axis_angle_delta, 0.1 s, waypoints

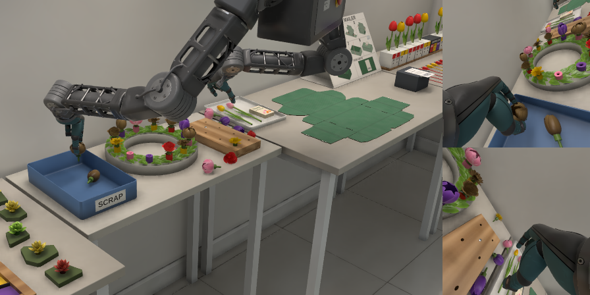R 314 -212 146, -15 -48 -87, 95 -30 1, 47, tips 15 4 125, 15 89 125, 6 44 75, -10 41 66. L 543 306 104, 0 -1 -100, -49 87 0, 24, tips 15 -21 124, 15 -74 126, 6 -45 62, -10 -43 56. Base. Camera -508 1560 866, 38 -82 -43, -90 -44 4

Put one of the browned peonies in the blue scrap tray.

right position: 0.0 -0.1 0.0; rotation: 0.97 0.04 0.25 0.4; gripper: 4.7; thumb: 0.0 0.0 0.0; index: 0.0 0.0 0.0; middle: 0.0 0.0 0.0; ring: 0.0 0.0 0.0
left position: 0.4 0.6 -4.7; rotation: -0.42 -0.82 0.39 0.2; gripper: 0.8; thumb: 0.1 -1.3 -0.2; index: 0.1 1.3 -0.2; middle: 0.0 0.0 0.1; ring: 0.0 0.1 0.1
base: 0.0 0.0 0.0
